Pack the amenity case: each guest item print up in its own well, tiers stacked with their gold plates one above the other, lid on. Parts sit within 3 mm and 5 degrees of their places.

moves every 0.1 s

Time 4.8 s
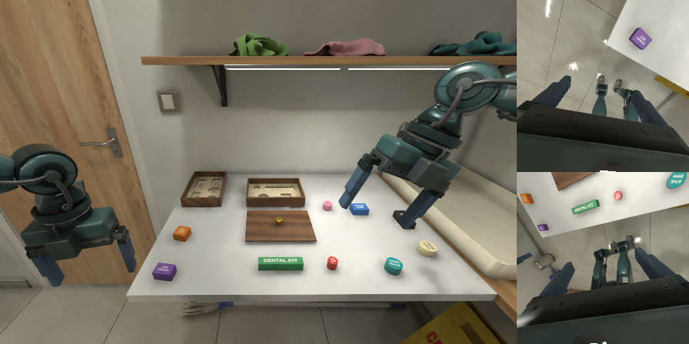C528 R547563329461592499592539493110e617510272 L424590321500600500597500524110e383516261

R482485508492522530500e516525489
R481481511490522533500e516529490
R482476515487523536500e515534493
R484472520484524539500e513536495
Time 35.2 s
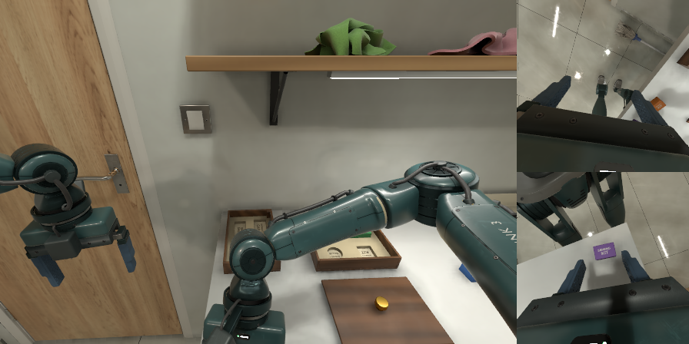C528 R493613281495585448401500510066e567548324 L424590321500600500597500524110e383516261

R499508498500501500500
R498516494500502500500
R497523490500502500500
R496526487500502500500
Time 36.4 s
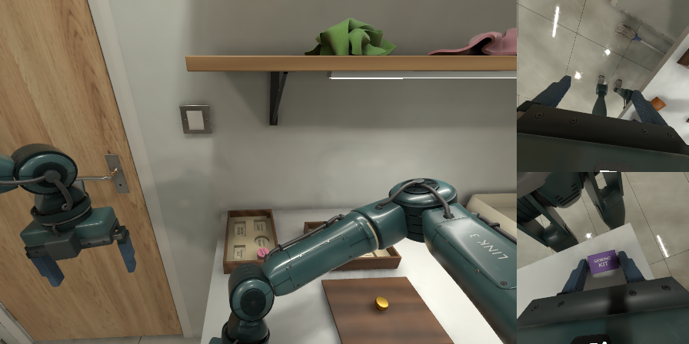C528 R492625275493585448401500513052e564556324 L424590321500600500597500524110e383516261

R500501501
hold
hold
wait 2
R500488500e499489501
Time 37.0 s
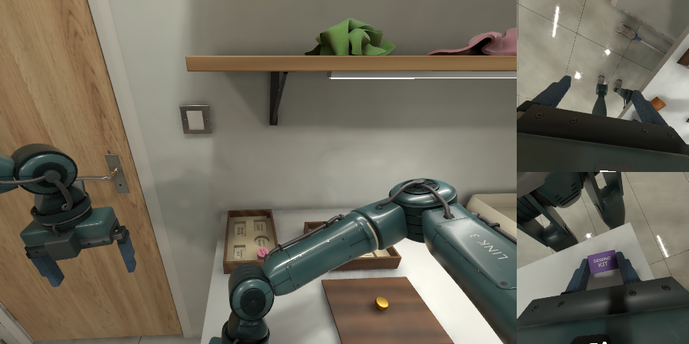C528 R492625275493585448401500513048e564556324 L424590321500600500597500524110e383516261

R500474500501501499500
R499462502500506499500
R499459507500511500500
R498467521500515500500
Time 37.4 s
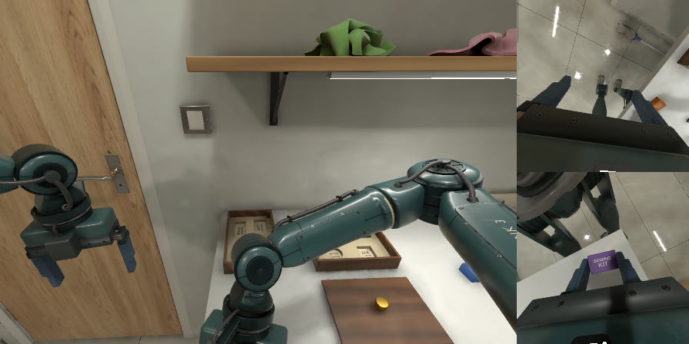C528 R492609278487586450403500525048e568547324 L424590321500600500597500524110e383516261

R497480534499518500500e521489494
R496491542499519501500e521493494 Le500500500
R496496545500519501500
R497499546500518500500
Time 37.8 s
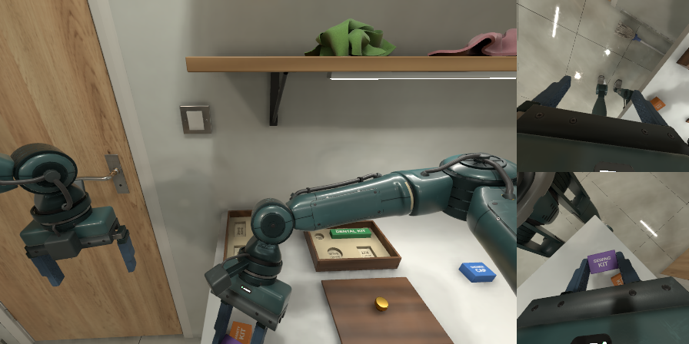C528 R490605296473585455414500551048e577544322 L424590321500600500597500524110e383516261

R497501546500518500500
R496499547500519500500e508497497
R497499546500519500500
R497499546501519500500
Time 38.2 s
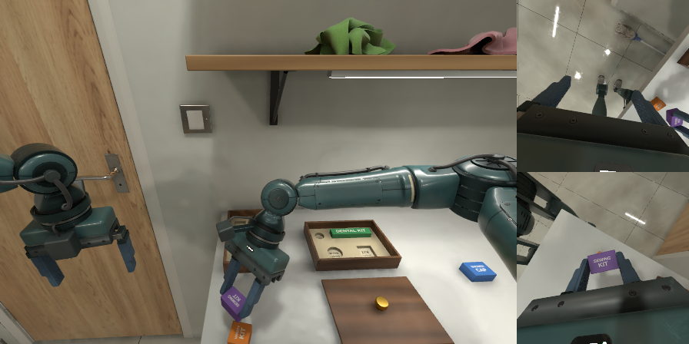C528 R488605316462585464432500573048e581543320 L424590321500600500597500524110e383516261

R497499546501519501500
R498499546500519501500e500499500
R498500546500518500500e497497501
R497499546500518500500e495500502
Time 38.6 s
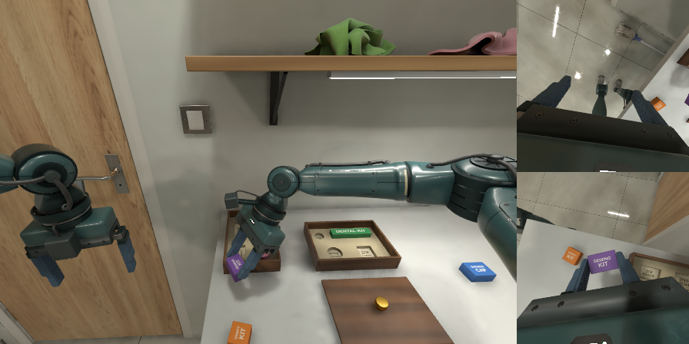C528 R487605337454585477455500589048e581543320 L424590321500600500597500524110e383516261

R497499547500519500500e492500503
R498499547501519500500e491497503
R498501545501519500500
R498507541500519501500
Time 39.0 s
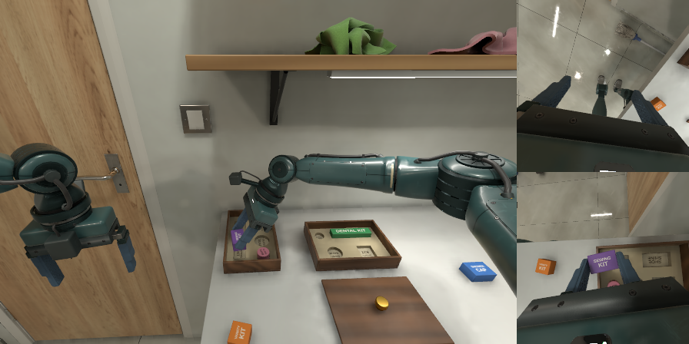C528 R486605357449586491483500599048e577543322 L424590321500600500597500524110e383516261

R499514535500517501500
R500516521500511500500
R500515507
R500511501
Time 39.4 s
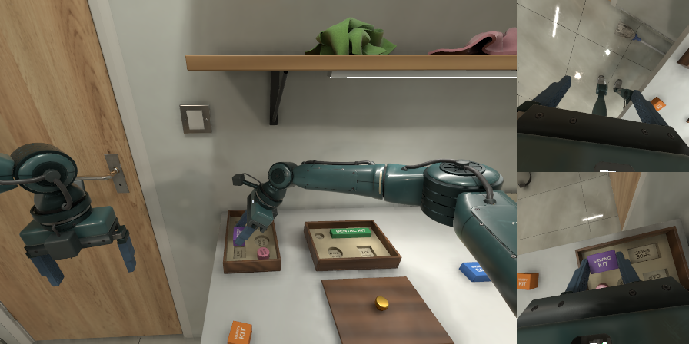C528 R486612364448586498496500600048e574547323 L424590321500600500597500524110e383516261

R500506500
hold
hold
R500500499
hold
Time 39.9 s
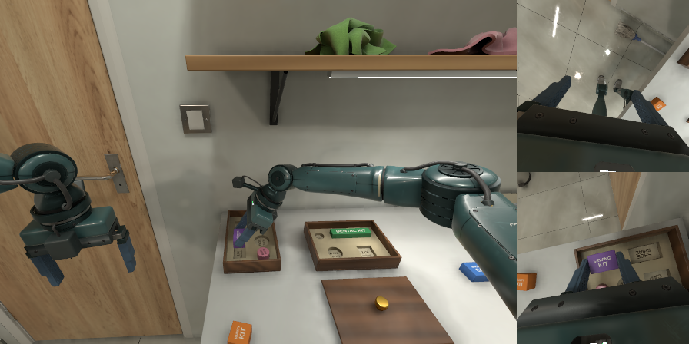C528 R486613364448586498496500600048e573548323 L424590321500600500597500524110e383516261

hold
hold
R501509499496499505500e502509499
R501518499492498510500
R502519500491499510500
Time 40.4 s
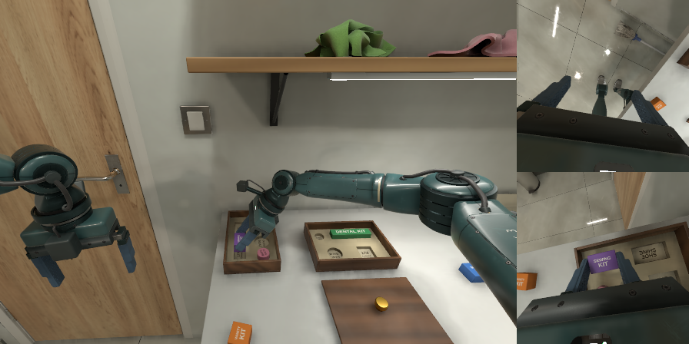C528 R486617364442581492494505600048e574553322 L424590321500600500597500524110e383516261

R502514501493500508500
R501509501497500505500
R500506500
R501503502
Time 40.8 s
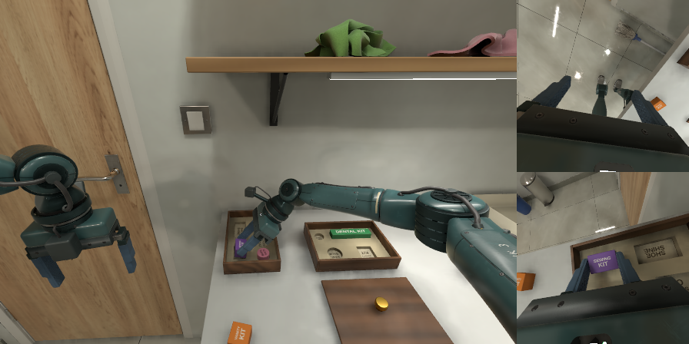C528 R487621364436576487493511599048e574559321 L424590321500600500597500524110e383516261

R503503503500500499500
R502505503503500496500
R501507501506500492500
R500509499508500489500
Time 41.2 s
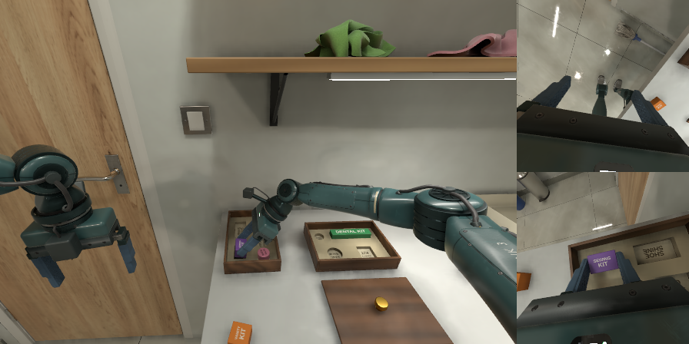C528 R487622365440579490494507600048e573558322 L424590321500600500597500524110e383516261

R500511499508500489500
R500509499504500493500
hold
R500500500501500499500
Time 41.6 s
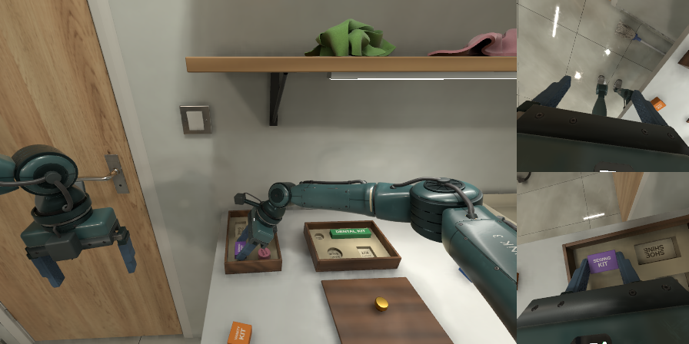C528 R487625364448585496494501600048e571555323 L424590321500600500597500524110e383516261

hold
R500499500500500500500
R500500500500500500506
R500500500
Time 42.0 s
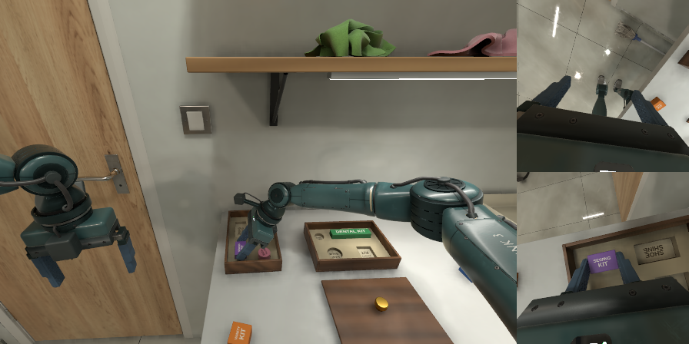C528 R487625364449586497494500600048e571555323 L424590321500600500597500524110e383516261

hold
hold
R500497500
R500486500e501489501
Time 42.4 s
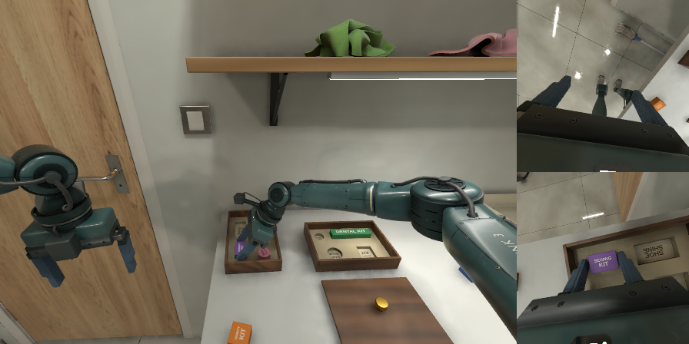C528 R487624364449586497494500600054e571554323 L424590321500600500597500524110e383516261

R500473499e503481501
R501463495500502497500
R501461488499504493505
R502472473499505490500
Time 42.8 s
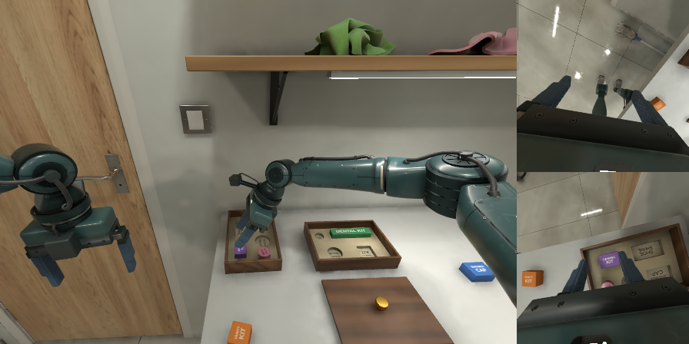C528 R487608360455589499498501600058e573543323 L424590321500600500597500524110e383516261

R503486460500506488500
R503496454500507488500e500471496
R503500452499507488500e493473497
R503502452498507487500e487475498
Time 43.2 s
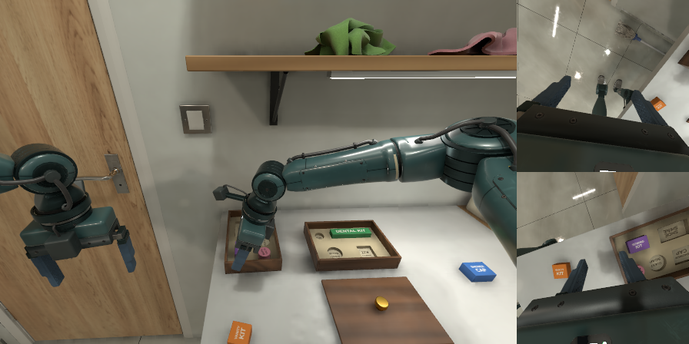C528 R489606340472596503508500600059e573531321 L424590321500600500597500524110e383516261

R503502452497508487500e483479499
R503502452497508488500e480481499
R504502451497507488500e477483499
R504504452497507487500e474487500
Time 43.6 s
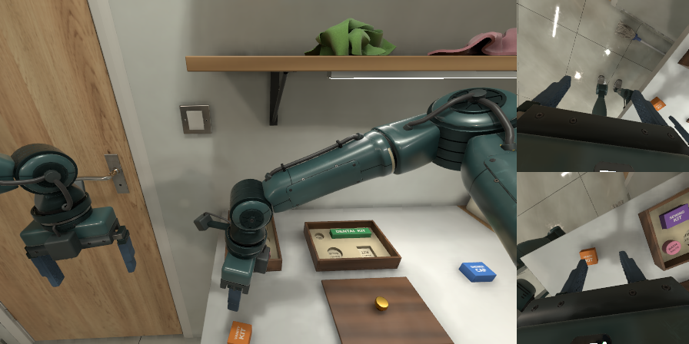C528 R490607319491600502519500598059e565522321 L424590321500600500597500524110e383516261

R503507456497507489500e472491500
R501510472497504493500
R501511489
R500509497
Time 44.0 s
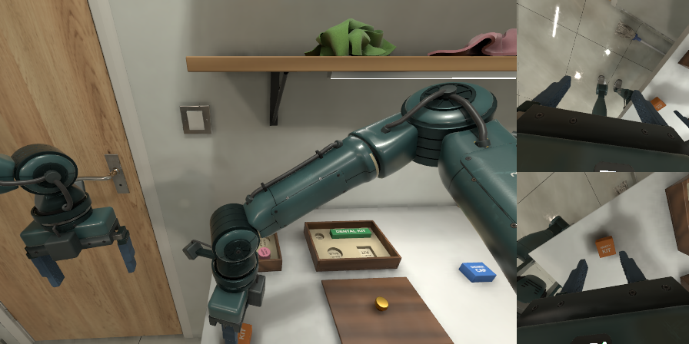C528 R491611309501600499524500597059e556521321 L424590321500600500597500524110e383516261

R500505500
hold
hold
hold
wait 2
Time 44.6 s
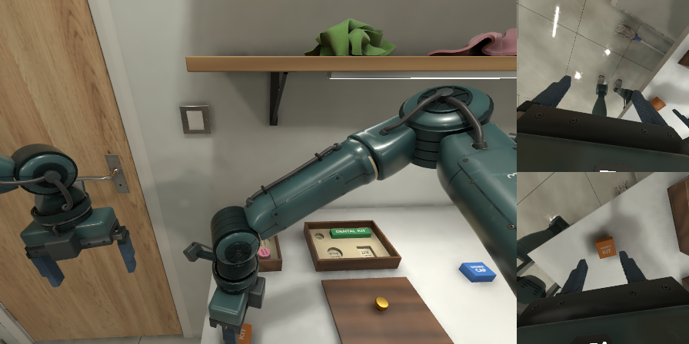C528 R491612309500600499524501597059e556521321 L424590321500600500597500524110e383516261

R500509502501499500500
R501519505501498500500
R501528505500497500500
R500531504500497501500
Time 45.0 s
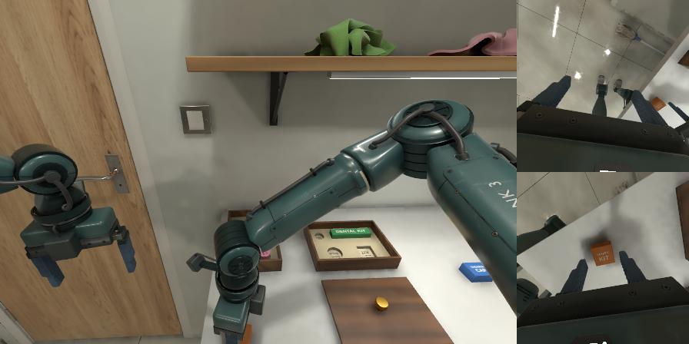C528 R491621311500600500521500598059e555526323 L424590321500600500597500524110e383516261

R500525502e493512503
R500514501
R500505500
hold
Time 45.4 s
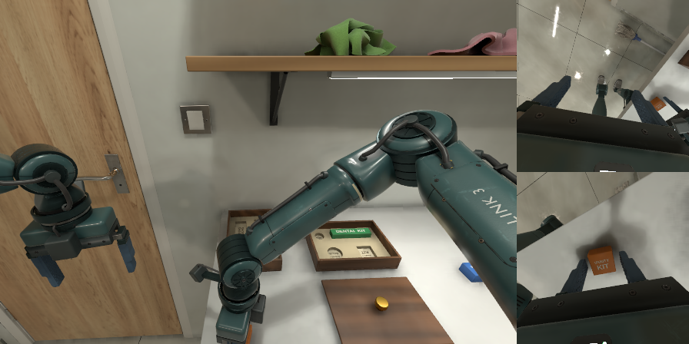C528 R491626312500600500520500598059e553530324 L424590321500600500597500524110e383516261

hold
R500500500500500500479
hold
R500501500
hold
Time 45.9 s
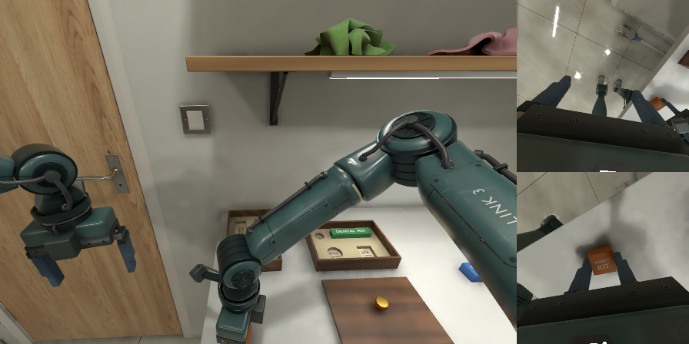C528 R491626312499600500520500598040e553530324 L424590321500600500597500524110e383516261

hold
hold
R500489500500500500497
R500475500
R502462501500505500500
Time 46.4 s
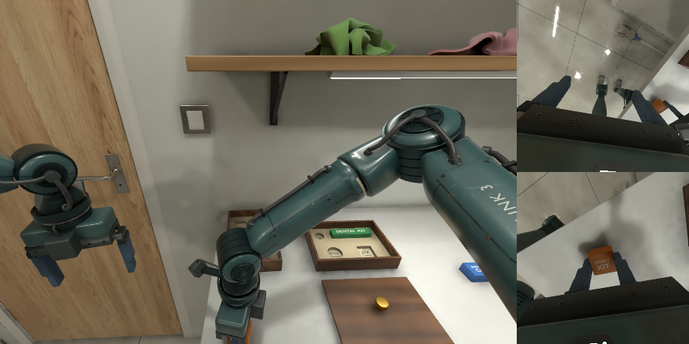C528 R491621311499600500520500598039e554527323 L424590321500600500597500524110e383516261

R507457504500510499500
R520466512500514499500e527478490
R533480521500517500500
R541492525500518500500
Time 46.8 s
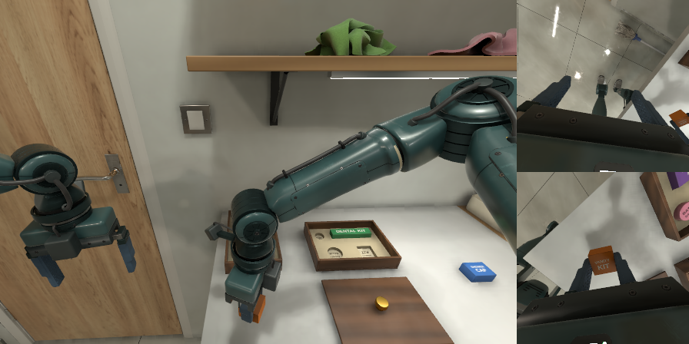C528 R500607317500600500539500592039e567519319 L424590321500600500597500524110e383516261

R543498526500518500500
R542500527500518500500e540501487
R542499527500518500500e538509487
R542499526500518500500e540515486
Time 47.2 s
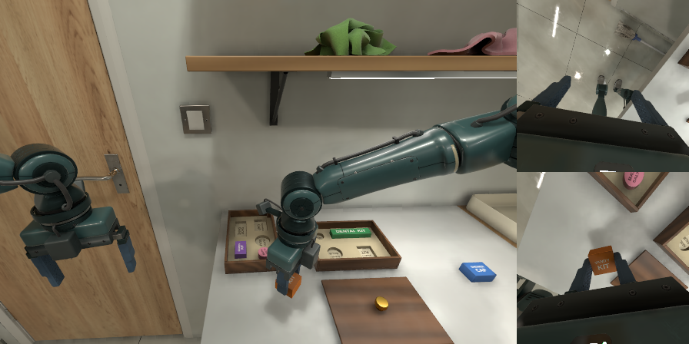C528 R518606328500600500563500578039e585521314 L424590321500600500597500524110e383516261

R542500526500518500500e538520485
R542500526500518499500e533520485
R543500527500519499500e527515485
R543500527501518500500e523509484
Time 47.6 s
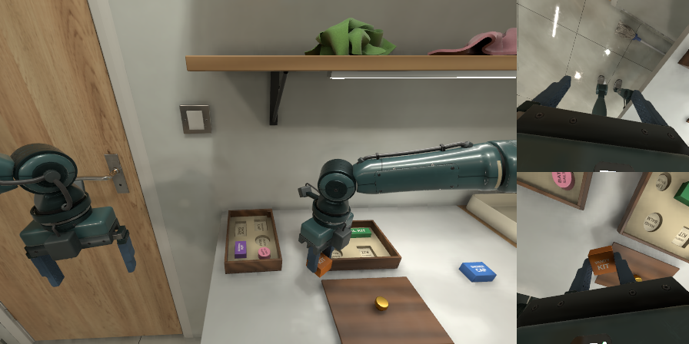C528 R536606339500600500582500557039e600529307 L424590321500600500597500524110e383516261

R543500526501518500500
R542499526500518500500e518514487
R542499526500518500500
R542500526500518500500
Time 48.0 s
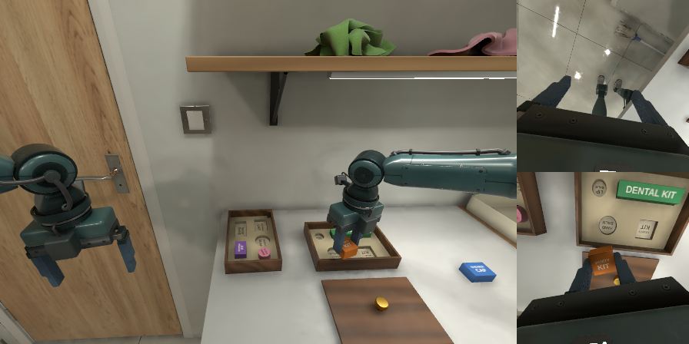C528 R555606350500600500594500533039e608534301 L424590321500600500597500524110e383516261

R542500526500518500500
R541502525500518500500
R538506523500516500500
R524510515500510499500
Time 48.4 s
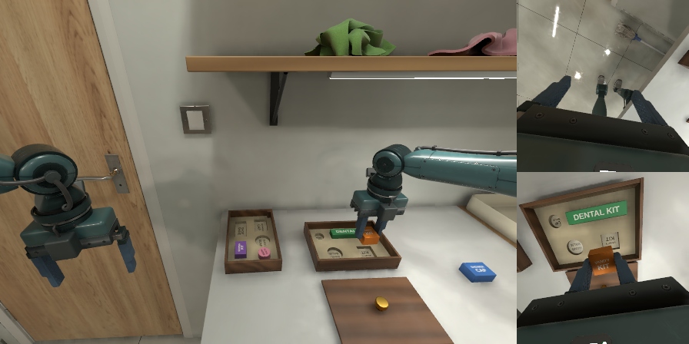C528 R573608361500600500600501507039e611537299 L424590321500600500597500524110e383516261

R510512506501503499500e499500501
R502509501
R499504500
R499502500
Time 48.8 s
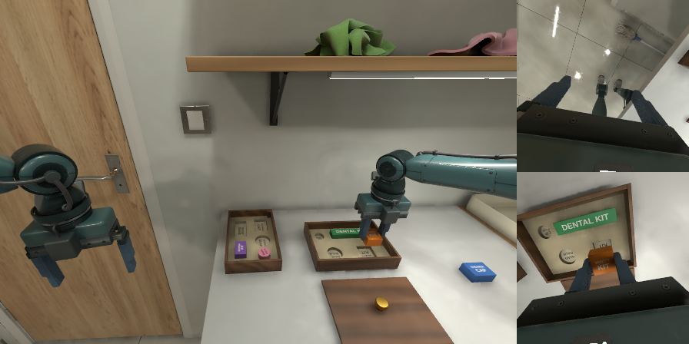C528 R575611362500600500600500504039e610537299 L424590321500600500597500524110e383516261

hold
hold
R500500500
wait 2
R501511499495500496500
R502521498490500492500
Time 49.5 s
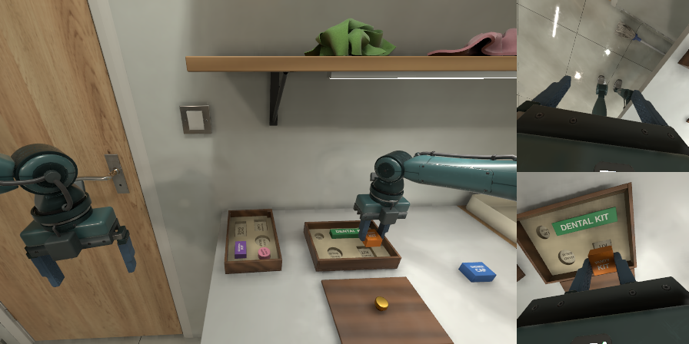C528 R575613362503600498600497504039e609537301 L424590321500600500597500524110e383516261

R500521499490500491500
R499514500493501493500e484509516
R500509500496501496500
R500506500
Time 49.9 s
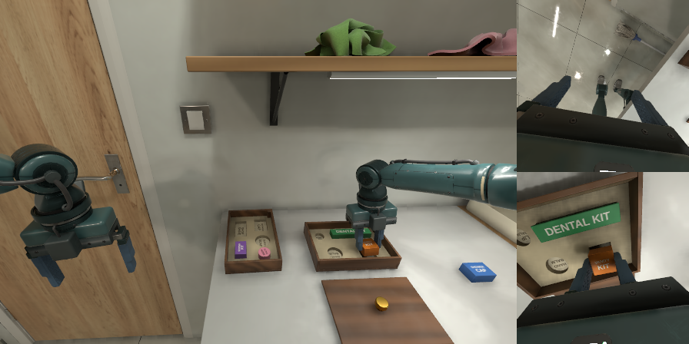C528 R576620362513598486599488504039e602540308 L424590321500600500597500524110e383516261

R498503502
R496502503
R498503502503499503500
R500505500507499507500
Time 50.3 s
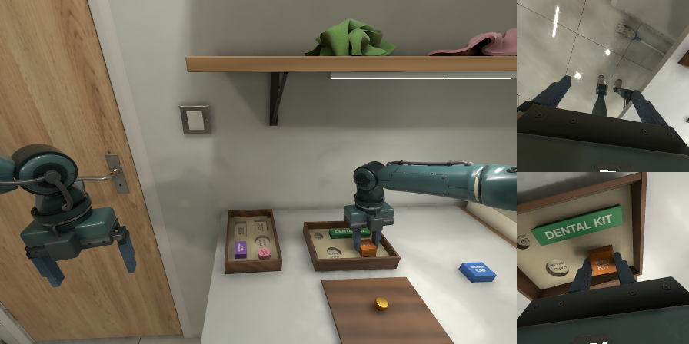C528 R575622362512599488599489505039e602541308 L424590321500600500597500524110e383516261

R502506498508500509500
R502506498508501509500
R501504499505500506500
R500501500502500502500
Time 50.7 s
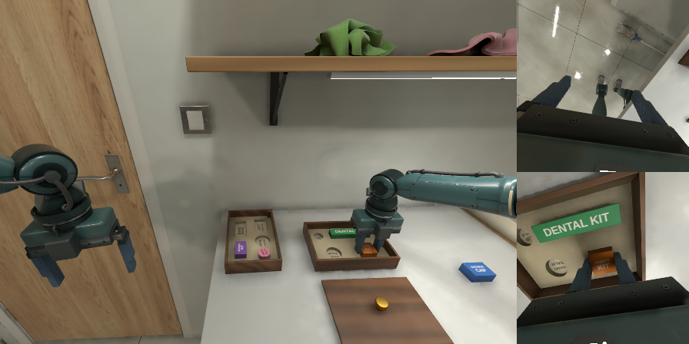C528 R575624362500600498600500504039e609543302 L424590321500600500597500524110e383516261

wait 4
R501501500
hold
hold
R501502500500500500506
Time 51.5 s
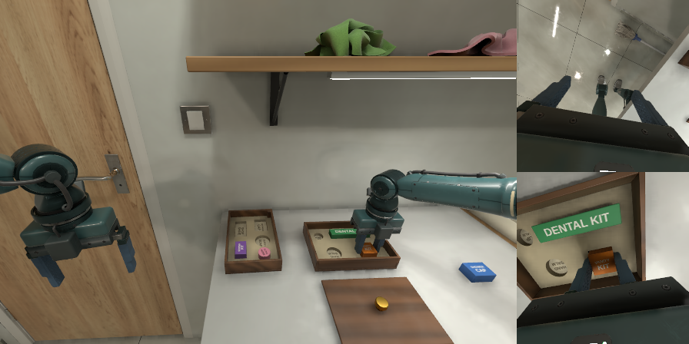C528 R575624362500600499600500504039e609543301 L424590321500600500597500524110e383516261

hold
hold
hold
R500491500
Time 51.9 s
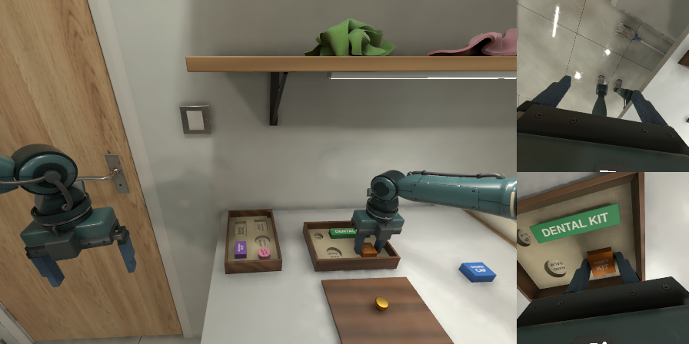C528 R576624362500600499600500504045e609543301 L424590321500600500597500524110e383516261

R500477500
R505466498
R514462495502500500500
R527469491503500500509
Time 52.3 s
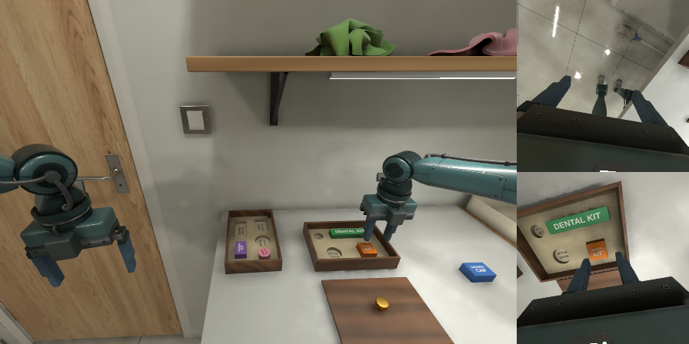C528 R580610361500600501600500504046e613540297 L424590321500600500597500524110e383516261

R540483487504500500500
R547495485504500500500
R548499485504500499500
R548500485504500499500
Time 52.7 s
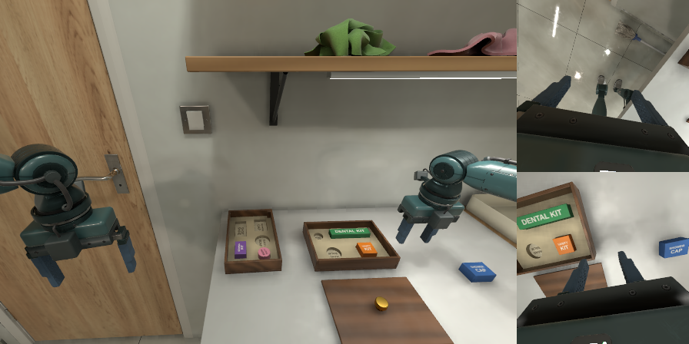C528 R599607354500600507600500504054e623543282 L424590321500600500597500524110e383516261

R549500484504500500500
R549500484504501500500
R549499485504501499500
R548500485504500499500e506513472
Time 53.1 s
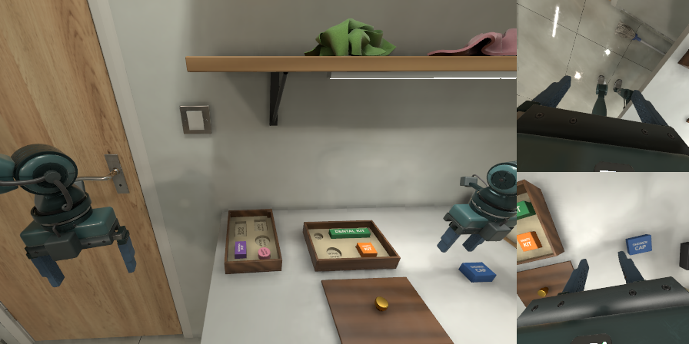C528 R621607347500599513600500503054e628548267 L424590321500600500597500524110e383516261

R548500484504500500500e505513473
R549500484504500500500e503513476
R549500484504500499500
R548500484504501499500
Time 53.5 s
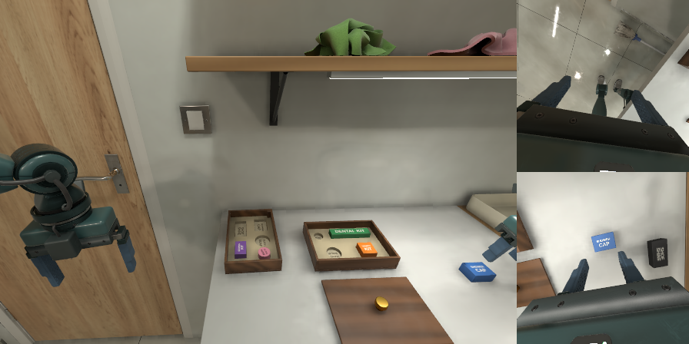C528 R642607340499598520600500504054e630554257 L424590321500600500597500524110e383516261

R548500484504501499500
R549500484504500500500
R548500484504500500500
R547501484504500499500e500505499
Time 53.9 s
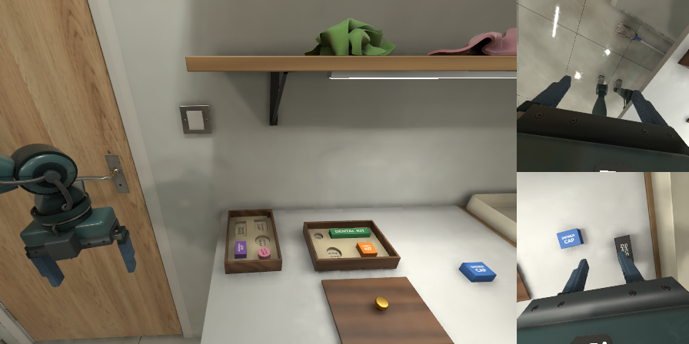C528 R663607333499597526600501503054e630555252 L424590321500600500597500524110e383516261

R547504485504500499500e499505503
R536508489
R519511494501501499500
R506510499
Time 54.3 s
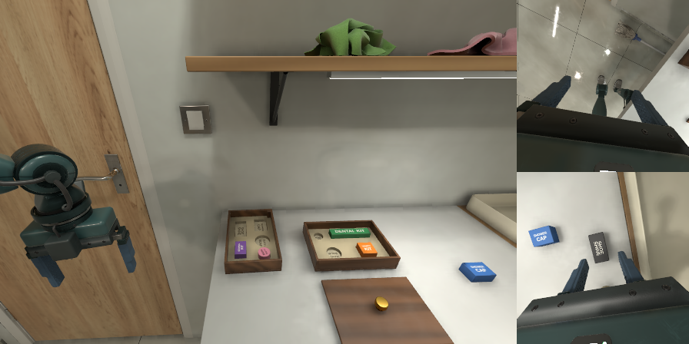C528 R675610329499596530600500503054e630556254 L424590321500600500597500524110e383516261

R501506500
R499503500
R499502500
hold
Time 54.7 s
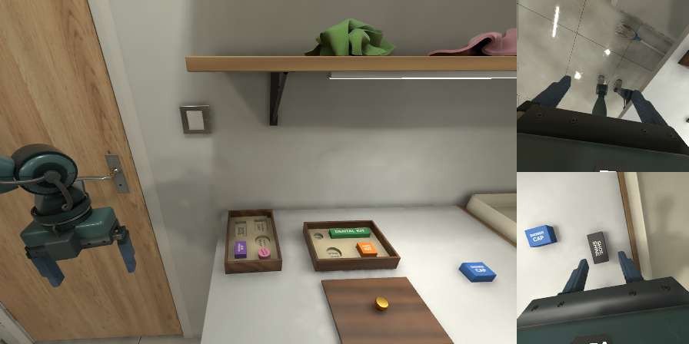C528 R675612329500596529600500503054e630557254 L424590321500600500597500524110e383516261

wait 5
R500499500
hold
hold
hold
R497508503500499500500
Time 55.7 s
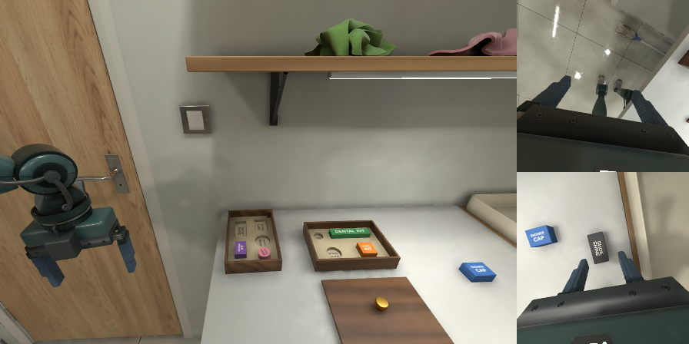C528 R675612329500596529600500503054e630557254 L424590321500600500597500524110e383516261

R494518507
R494527510500499501500
R495530510500499501500
R498523508500499500500
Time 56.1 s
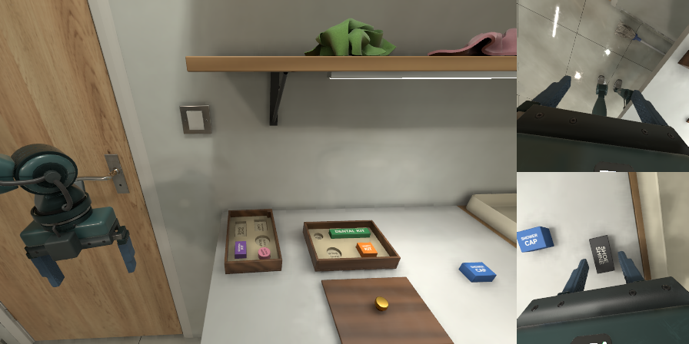C528 R672622333498596529600501504054e629556258 L424590321500600500597500524110e383516261

R499513504
R500505502
hold
hold
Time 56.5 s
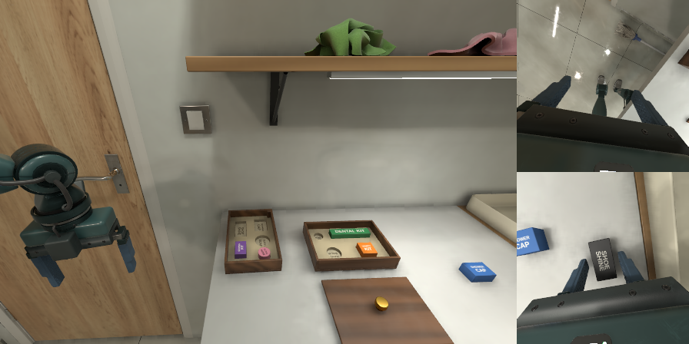C528 R672626334498596529600500505054e629555260 L424590321500600500597500524110e383516261

R500500500500500500479
hold
R500501500
hold
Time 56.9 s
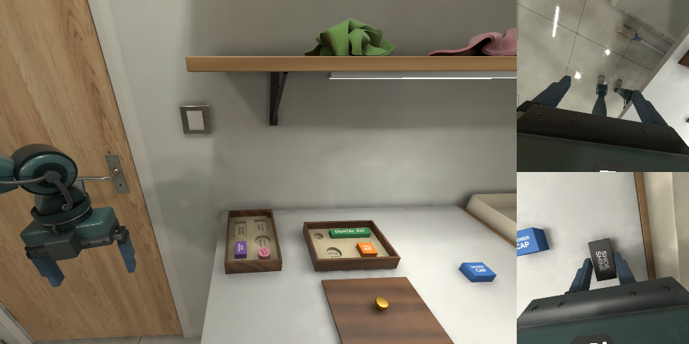C528 R672626334498596529600500505036e629555260 L424590321500600500597500524110e383516261

hold
hold
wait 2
R500488500500500500497
R499473500
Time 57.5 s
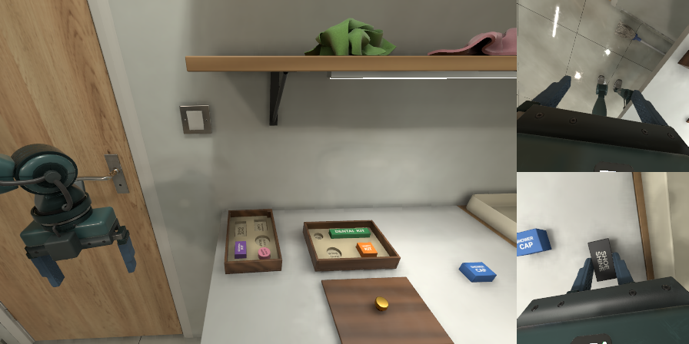C528 R672622334498596529600500505035e629555260 L424590321500600500597500524110e383516261

R494461501
R486456503
R471467507
R456483513
